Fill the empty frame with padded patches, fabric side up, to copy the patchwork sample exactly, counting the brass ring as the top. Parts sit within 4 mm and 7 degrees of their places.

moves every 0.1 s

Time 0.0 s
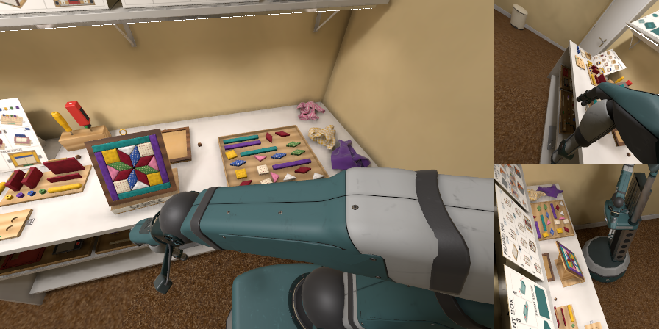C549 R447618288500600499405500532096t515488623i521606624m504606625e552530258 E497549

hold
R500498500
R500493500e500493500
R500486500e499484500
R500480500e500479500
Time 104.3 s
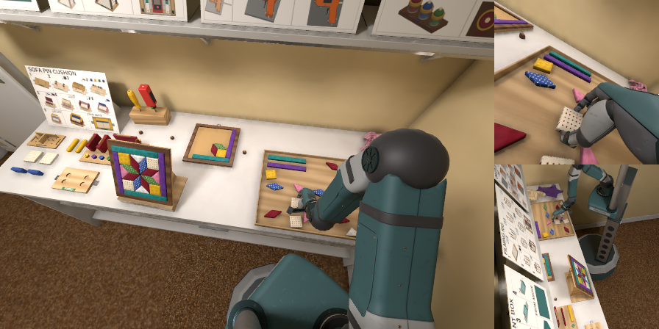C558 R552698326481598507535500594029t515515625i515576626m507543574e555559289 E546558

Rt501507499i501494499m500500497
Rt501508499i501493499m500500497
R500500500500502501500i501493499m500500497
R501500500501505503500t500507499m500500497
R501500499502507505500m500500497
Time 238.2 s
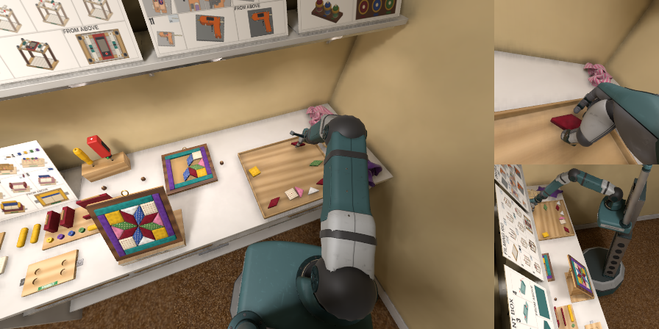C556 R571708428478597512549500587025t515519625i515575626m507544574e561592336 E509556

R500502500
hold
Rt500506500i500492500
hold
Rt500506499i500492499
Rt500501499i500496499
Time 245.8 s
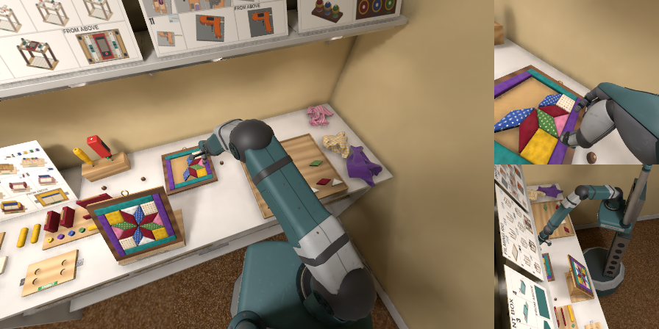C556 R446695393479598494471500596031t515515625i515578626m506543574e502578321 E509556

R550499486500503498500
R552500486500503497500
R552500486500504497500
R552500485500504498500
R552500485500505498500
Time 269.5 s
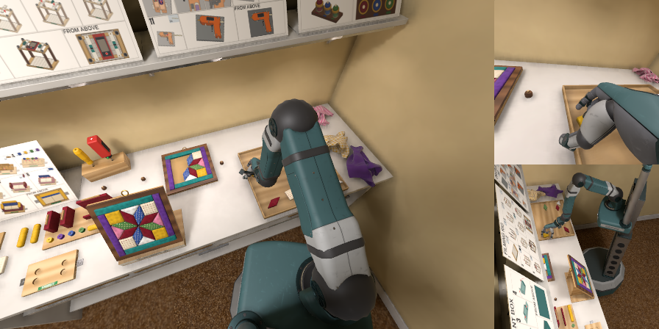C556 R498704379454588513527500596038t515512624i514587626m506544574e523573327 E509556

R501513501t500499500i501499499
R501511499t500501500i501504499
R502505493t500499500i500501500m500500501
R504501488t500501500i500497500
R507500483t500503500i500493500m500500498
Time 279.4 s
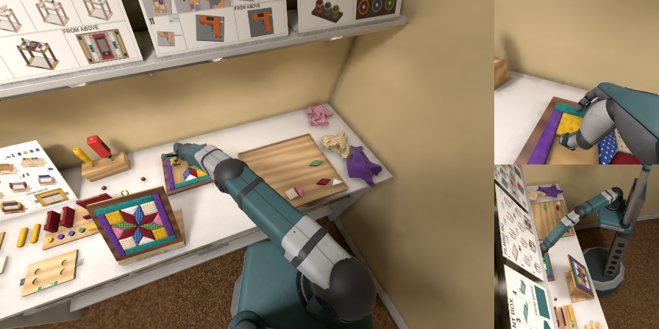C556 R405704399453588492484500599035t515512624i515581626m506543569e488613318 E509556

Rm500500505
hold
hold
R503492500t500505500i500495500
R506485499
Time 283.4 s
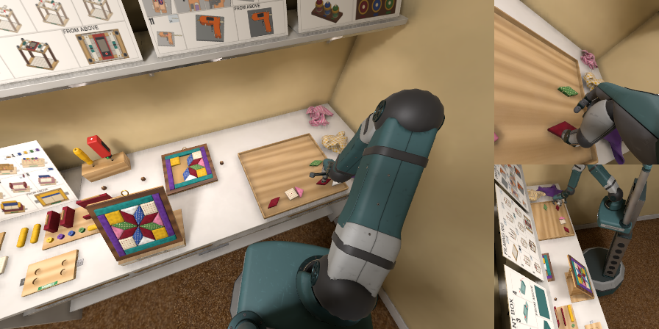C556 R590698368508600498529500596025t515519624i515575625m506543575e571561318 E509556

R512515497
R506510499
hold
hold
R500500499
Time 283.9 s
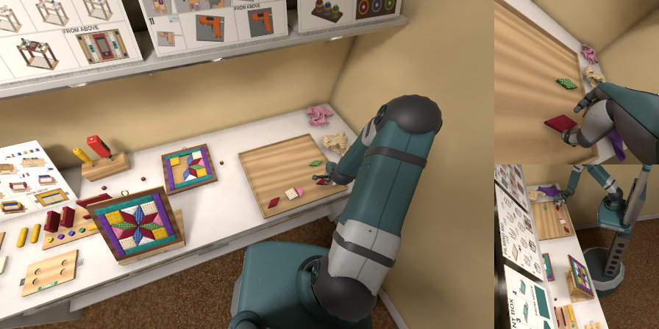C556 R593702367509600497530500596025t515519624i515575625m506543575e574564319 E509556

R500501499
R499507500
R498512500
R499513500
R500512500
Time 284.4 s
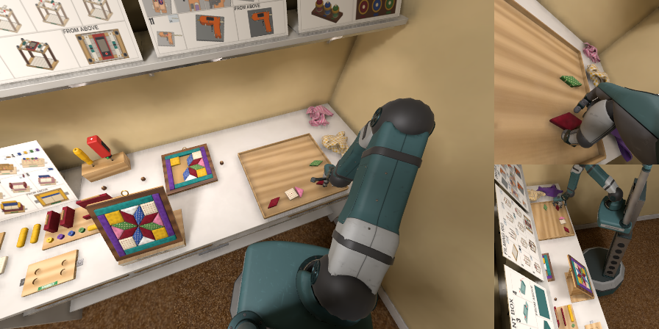C556 R593707367509600497530501596025t515519624i515575625m506543575e575568321 E509556

R500507500
hold
R500500500
R500500500t500504500i500496500
hold
Rt500504500i500496500
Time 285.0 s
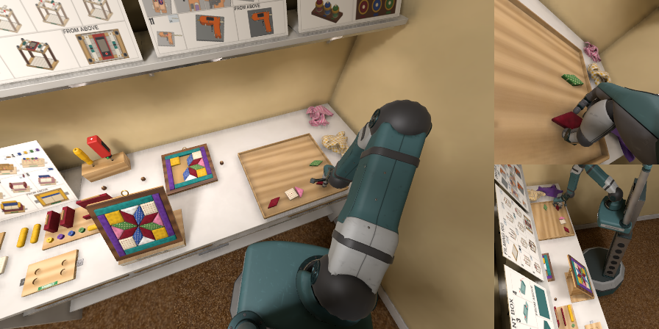C556 R593708367509600497529500596020t515522624i515572625m506543575e575570322 E509556

Rt500503500i500496500
Rt500503500i500496500
Rt500499500i500501500
Rt500503499i500497499m500500499
Rt500504499i500496499m500500497
R500499500i500495499
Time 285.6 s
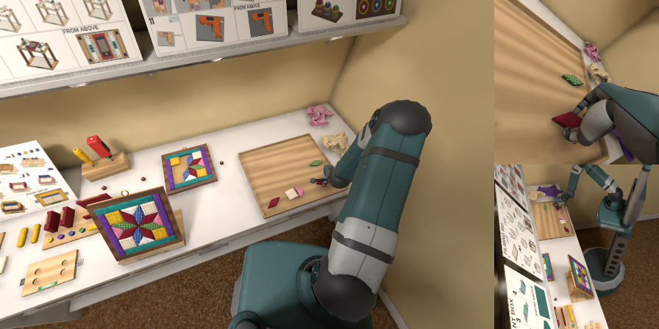C556 R593708367509600497529500596018t515524624i515570625m506543574e575570322 E509556

R500493500m500500497
R499485500m500500497
R495478500500499500500m500500497
R489474501500497500500m500500497
R474476502500494500500
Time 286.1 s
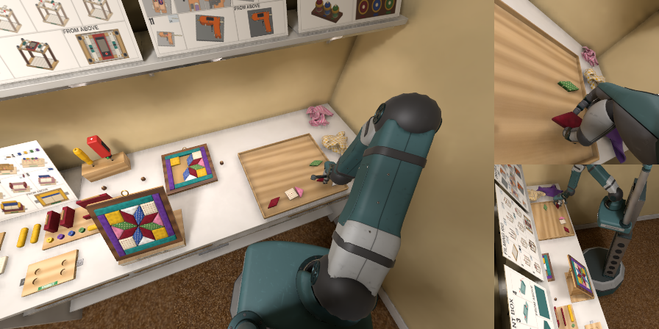C556 R590700367509600497528500596018t515524624i515569625m507544568e572562318 E509556

R461483503500491500500
R452490504500489500500
R447496504500488500500
R445499504500487501500
R444499505500487501500
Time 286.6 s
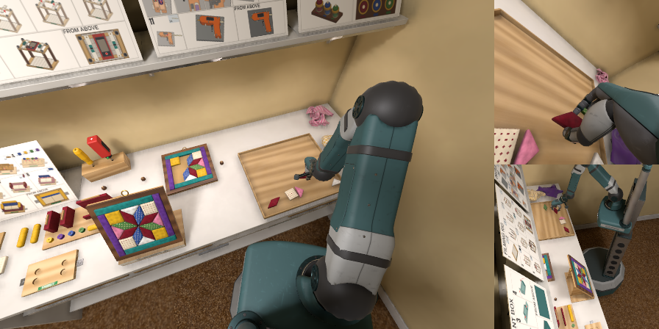C556 R566694369510600499507500600018t515524624i515569625m507544567e558556318 E509556

R444500505500487501500
R444500504500487501500
R443500504500487501500
R443500504500487500500
R443500504500487500500
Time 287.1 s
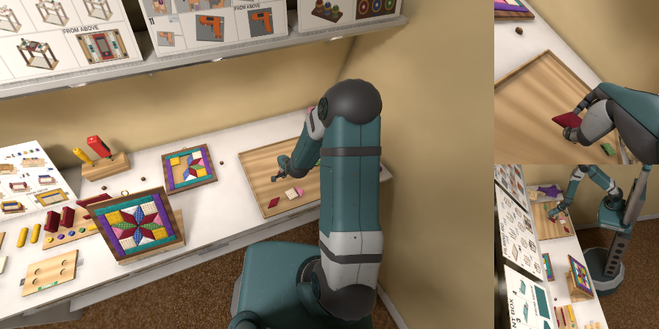C556 R537694372510600501482500598018t515524624i515569625m507544567e542557320 E509556

R444500504500487501500
R443500504500488501500
R443500504500488501500
R444500503500488500500
R444500503500488500500
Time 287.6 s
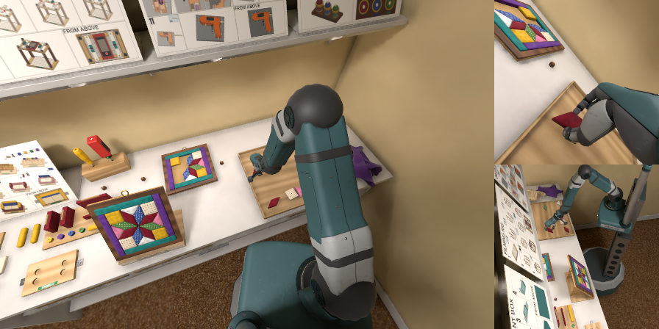C556 R508694375509600503460501592018t515524624i515569625m507544567e526559319 E509556

R444500503501489501500
R444500503500490501500
R444499503500490501500
R445499503500490501500
R445500502500491501500
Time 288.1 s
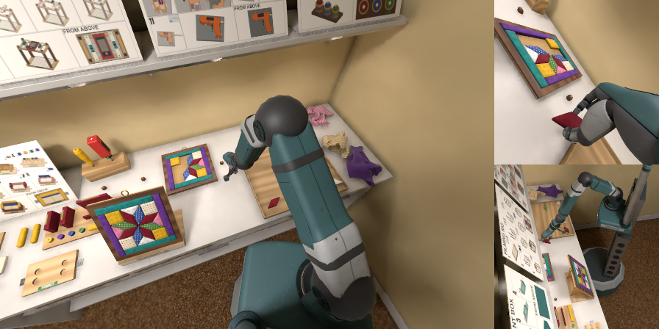C556 R478694377508600505443500582018t515524624i515569625m507544567e512563317 E509556

R445500502500491501500
R445500503500491500500
R445499503500492501500
R446499503501493501500
R446500503501493501500
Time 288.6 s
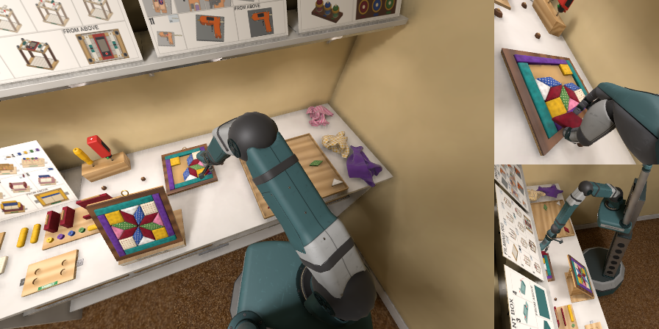C556 R449694380507600506431500572018t515524624i515569625m507544567e500572315 E509556

R446500503500493500500
R446500502500493500500
R448501502501494501500
R452504502501495501500
R458509502500496501500
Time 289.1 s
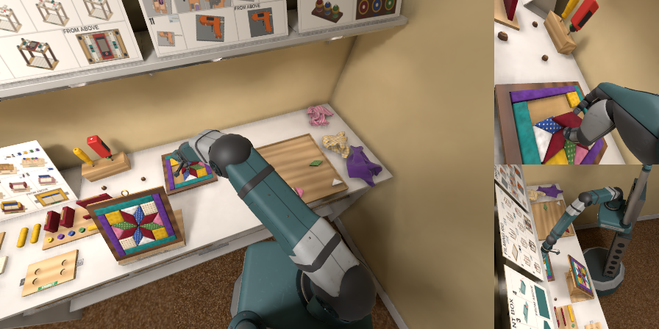C556 R420695382506600507422500563018t515524624i515569625m507544567e489586314 E509556

R466515502500497501500
R479520501
R490522501501499501500
R497519500
R500515500
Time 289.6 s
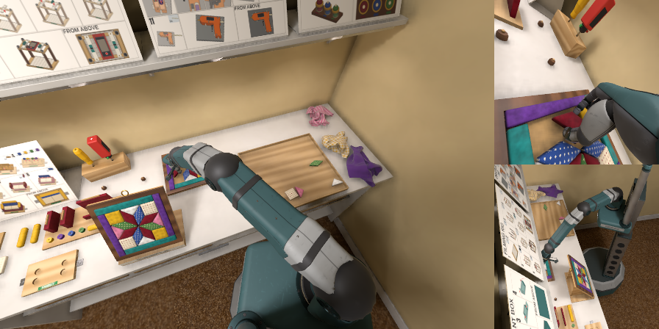C556 R410705382506600507420500560018t515524624i515569625m507544567e484601314 E509556

R501508500499503501500
R502502501497506502500
R502500501496508504500
R503500501495510505500
R504500502494512506500t499504500m500501499
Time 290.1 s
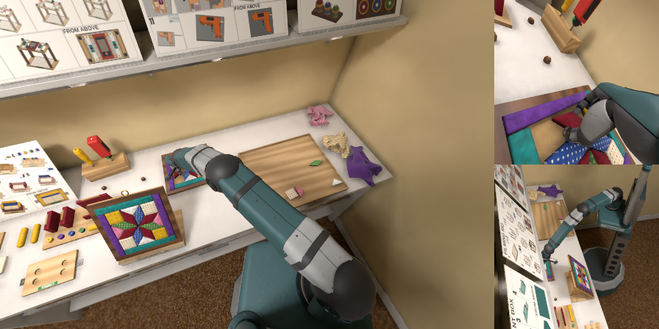C556 R411707383501600501428500569018t515524624i515569625m507544567e485603315 E509556

R504499502494513507500
R504499502494514507500
R505500501494514508500
R505501501494514508500t500505499i501495499
R505501501494514509500
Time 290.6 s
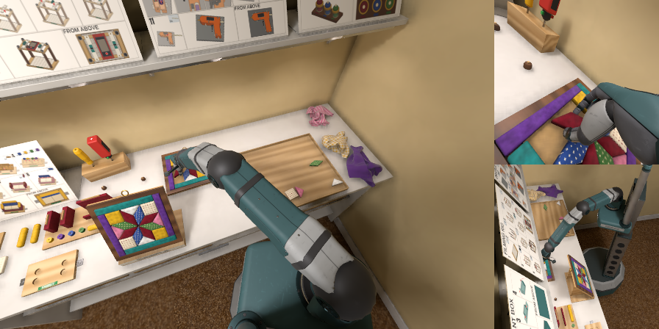C556 R412707383485599491448500585018t514524624i515569625m507545566e486601316 E509556

R505500501495514509500
R505500501496513509500
R505501500496512509500
R505502500497511509500
R504501500497509508500
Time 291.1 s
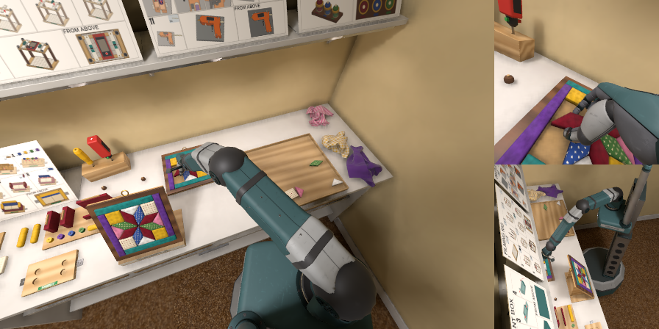C556 R414707383466593489470500595018t513524624i515569625m507545566e487598316 E509556

R504501500498508507500
R503501500498507507500
R502500500499505505500
R501500500499503503500t502505499
R501500500500501501500
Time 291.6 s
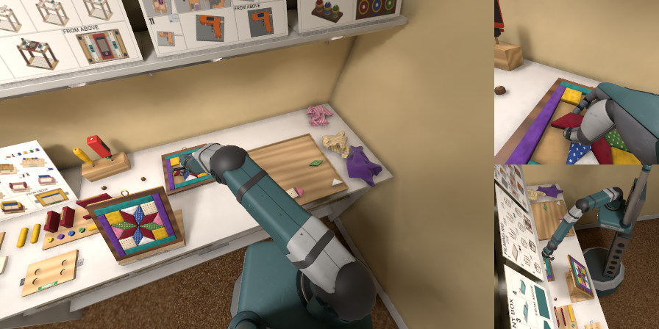C556 R415707383455589491480500598018t514524624i515569625m507545566e488597317 E509556

hold
R500500500
hold
R500500499499501501500
R501500498499502503500
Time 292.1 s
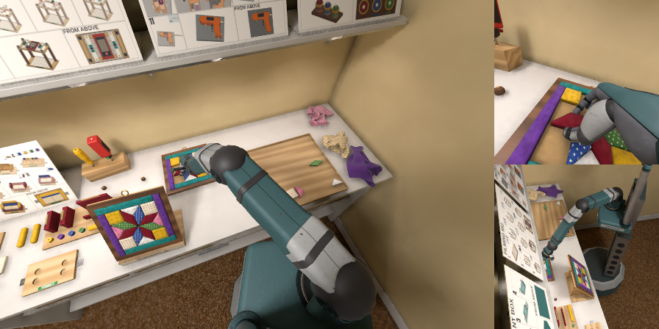C556 R415707383455589491480500598018t515524624i515569625m507545566e488597317 E509556

R502500498499503504500
R502501498499503504500
R501501498500502503500
R501501498500502502500
hold
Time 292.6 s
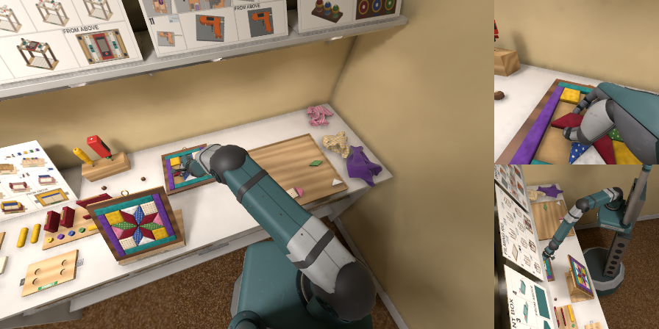C556 R415707382449586493486500599018t515524624i515569625m507545566e488597317 E509556

hold
hold
R500500499500500500500t500502500i500498500
Rt499500500i500500501
Rt500498500i500502500
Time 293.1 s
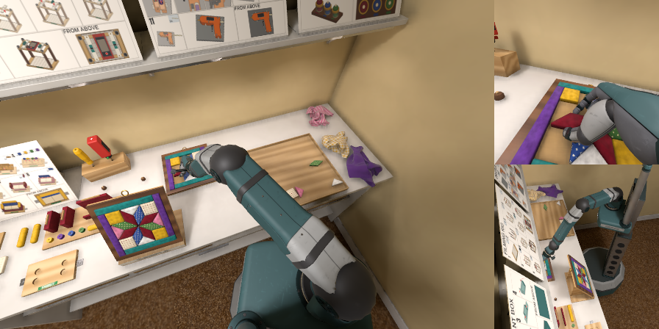C556 R415707382449585493486500599019t514524624i515570626m507545566e488596317 E509556

Rt500497500i500503500
Ri500502499
Rt500498500
hold
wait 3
R500492500
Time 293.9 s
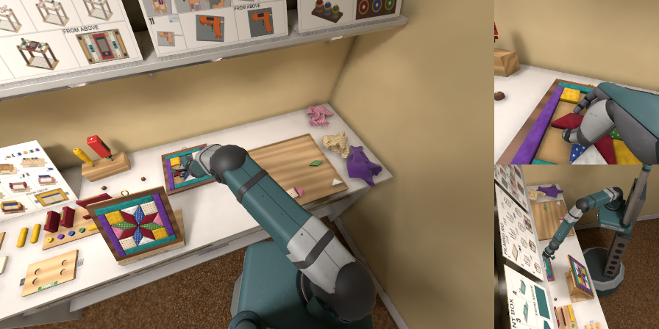C556 R415707382449585493486500599023t514521624i515572625m507545566e488596317 E509556

R502484500t500494500i500505500m500500501
R507477499500500499500t501492500i500508501m500499504
R515475497500499497500m500499505
R528478493501498494500i500504500m500499505
R540484490501496491500t500498500m500500504
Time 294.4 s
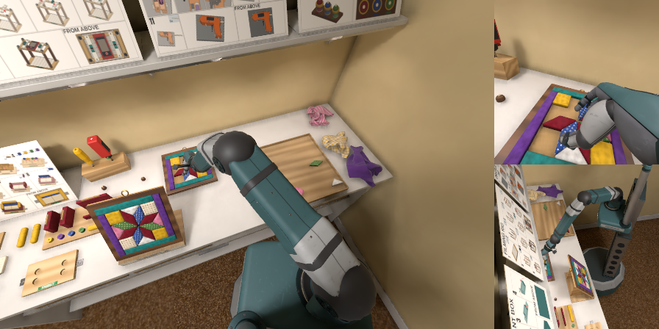C556 R425696380454588493484500599034t515513624i515580625m507543572e492583315 E509556

R548491489502495489500i500501500
R551496488502495489500
R552499488502495489500
R553500488502494488500
R552500488503493488500
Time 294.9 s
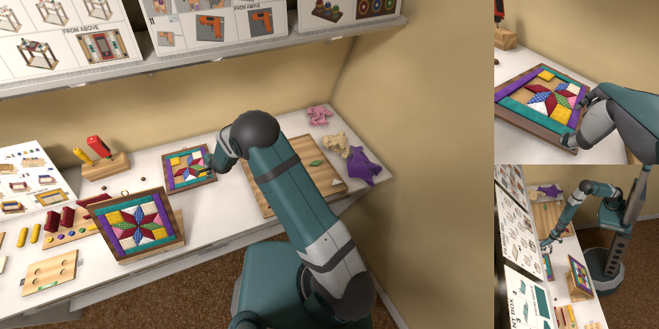C556 R453694373474596493474499596035t515512624i515581625m507544574e502569315 E509556

R553500488503493489500
R552500488503494489500
R553500488503493489500
R553500488503493489500
R553500488504493489500
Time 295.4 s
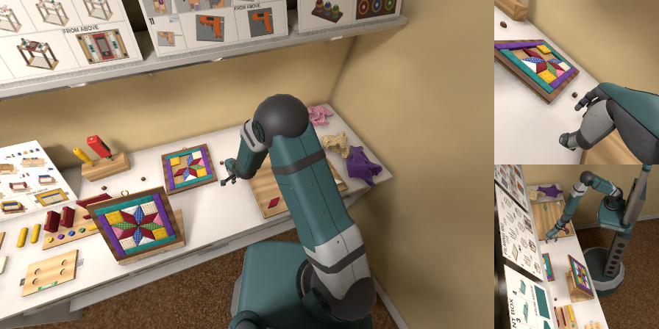C556 R482694366494600498462499592035t515512624i515581625m507544574e513560315 E509556

R553500488504494489500
R553501488504495489500
R554501488505495490500
R554500488505496490500
R554500488505497489500
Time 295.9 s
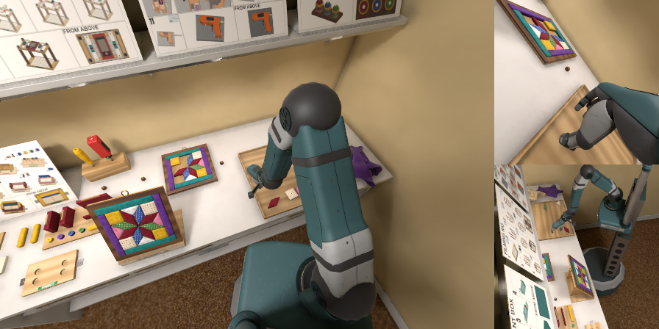C556 R511694359513599508453499588035t515512624i515581625m507544574e525555316 E509556

R554501488505497490500
R554501488505499490500
R553502488505500490500
R550503489505501491500
R545505490504502491500
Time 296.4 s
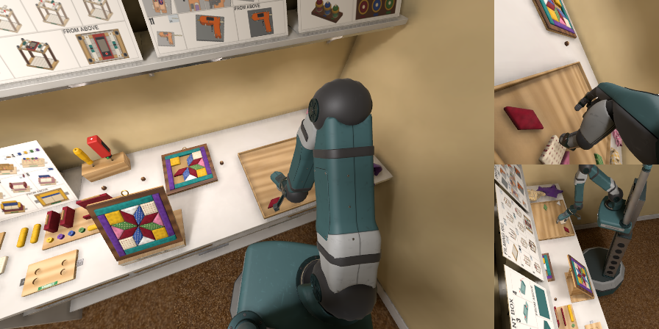C556 R538695353530594517452499588035t515512624i515581625m507544574e539556319 E509556

R538509492503502493500
R530513494503502494500
R521516496502501496500
R513516498501501497500
R506510498
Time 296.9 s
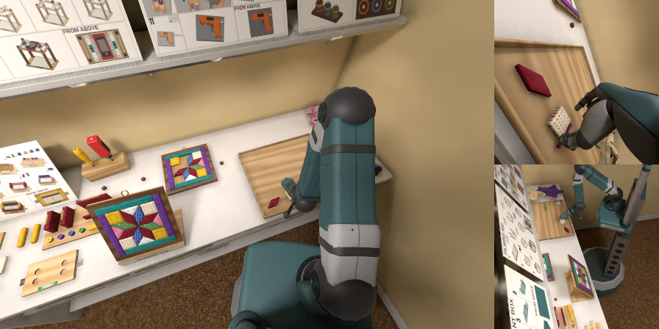C556 R550702350537591519454500589035t515512624i515581625m507544574e547564326 E509556

R503503499
R501500500
hold
R500501500
R500506500
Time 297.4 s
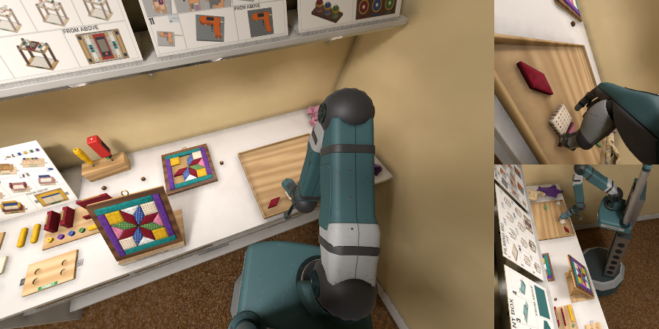C556 R551703350538591519454500589035t515512624i515581625m507544574e548566326 E509556

R500511501
R499514501
R499512500
R500507499
hold
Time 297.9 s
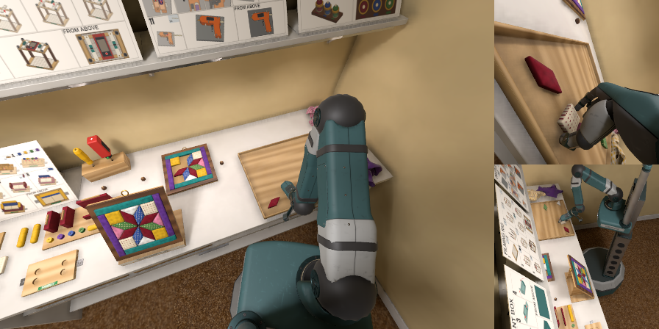C556 R550708350538591519454500589035t515512624i515581625m507544574e548572330 E509556

R500500500
Rt500505500i500495500
hold
Rt500505500i500495500
Rt500504500i500495500
Rt500501500i500498500
Rt500505499i500495499m500500498
Rt500506499i500494499m500500497
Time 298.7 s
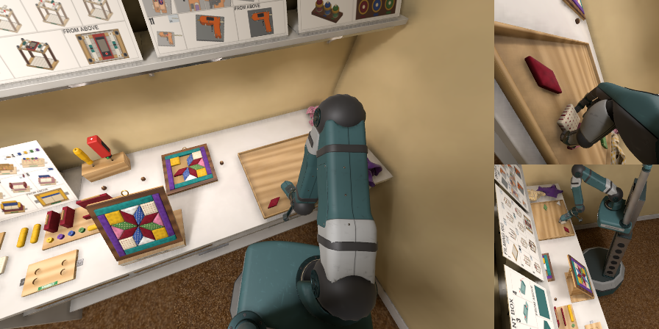C556 R550708350538591519454500589028t515517624i515576625m507544574e548572330 E509556

R500500501499503503500t500507499i500493499m500500497
R500500501498506505500i501493499m500500497
R500499502497509508500m500500497
R501499502496511509500m500500497
R501499502496513510500
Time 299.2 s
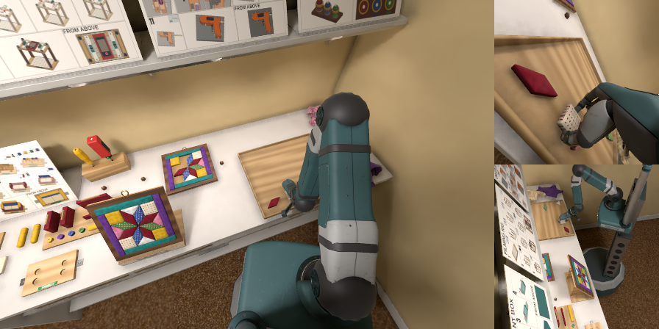C556 R550708351530595511466500594028t515517624i515575625m507544568e548570329 E509556

R501499503496515511500m500500497
R501500502497515511500
R501500501498515511500
R501500501499516511500m500501498
R501500501499516511500
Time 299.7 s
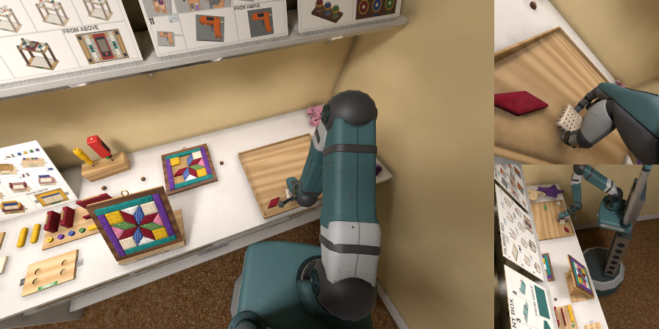C556 R550708351510599501494500600028t514517624i515575625m507544565e550567327 E509556

R501500501500515511500
R501500501501515511500
R501500501501516511500
R502501500502516511500
R501501500503515510500
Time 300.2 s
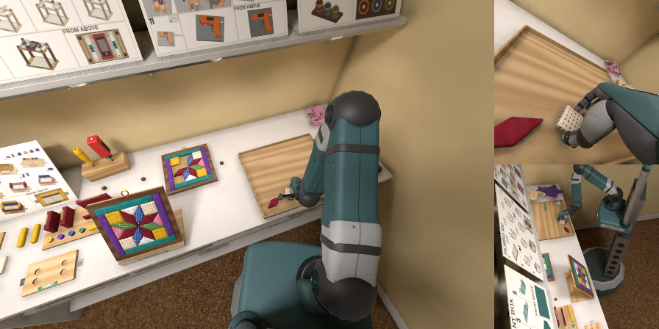C556 R550708352490599502524500597028t514517624i515575625m507545564e552568328 E509556

R501501499503515510500
R501501499504514510500
R501501499504513509500t502507499
R501501500504511508500
R500501499504510507500
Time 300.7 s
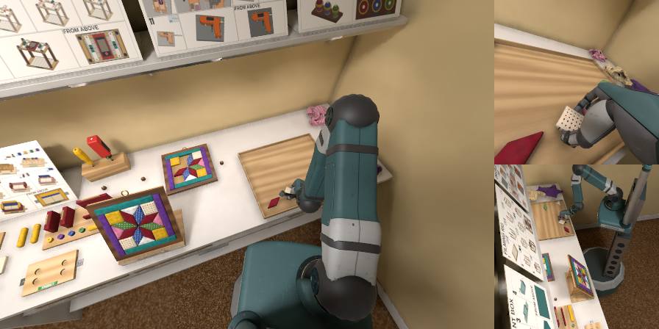C556 R549708352474596514547500588028t515517624i515575625m507545564e554572330 E509556

R500501499504508506500
R500501500503506505500
hold
R500501500500501501500
hold
